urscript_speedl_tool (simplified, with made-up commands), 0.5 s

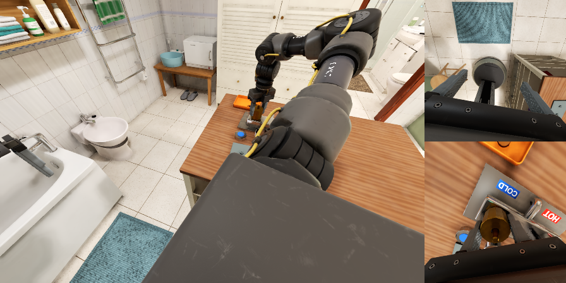R 221 458 647, 0 100 0, 94 0 33, 51. L -354 258 121, 0 100 0, 52 0 86, 110. Base. Head -59 46. Camera 542, 0 72 70, 100 0 0

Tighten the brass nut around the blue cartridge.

right: speedl(in_tool([0.000, 0.000, 0.000, 0.00, 0.00, 0.13]), a=5)
right: rq_move(162)
left: speedl(in_tool([0.000, 0.000, 0.000, 0.00, 0.00, 0.00]), a=5)
left: rq_move(0)
set_base([0.000, 0.000, 0.000])
set_head([0.00, 0.00])
